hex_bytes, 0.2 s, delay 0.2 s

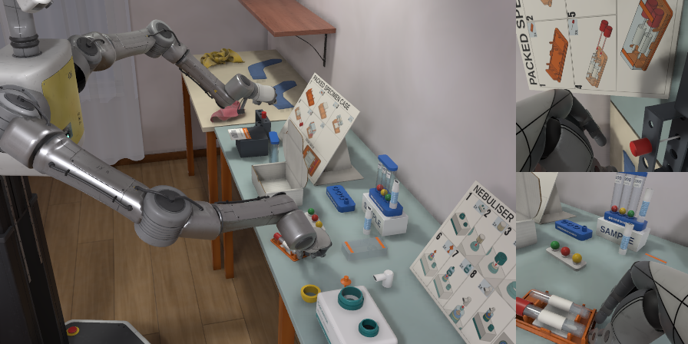R 132 942 1234, -23 91 36, 84 0 54, 2, tips 16 38 135, 17 64 136, 7 47 81, -11 44 72. L 28 822 2073, -5 58 81, -100 0 -7, 16, tips 15 -28 134, 16 -73 135, 7 -47 80, -11 -44 71. Base. Camera 965, 0 48 88, 100 0 0

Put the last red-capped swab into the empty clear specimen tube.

800800800800800800FDB80080080080080080080080080080080080089F7FD86E800800800D9A800800800800800800800800800800800800800800800
